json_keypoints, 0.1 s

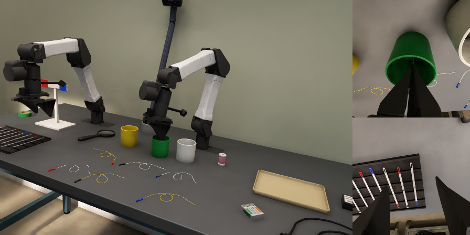R 396 -296 922, -1 -1 -100, -4 100 -1, 75. L 245 184 871, 16 -11 -98, 54 84 -1, 4. Camera 1143 604 1229, -89 -37 -26, -40 91 9
{"right": {"points": [397.9, -294.6, 1041.7, 398.2, -343.5, 922.2, 394.7, -248.6, 921.1]}, "left": {"points": [225.9, 197.2, 989.0, 251.2, 194.1, 871.1, 238.4, 174.1, 871.3]}}

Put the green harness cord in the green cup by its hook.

{"right": {"points": [397.9, -294.5, 1041.7, 398.2, -343.4, 922.2, 394.6, -248.5, 921.1]}, "left": {"points": [226.0, 197.2, 971.4, 250.5, 192.3, 853.6, 239.8, 175.5, 853.8]}}
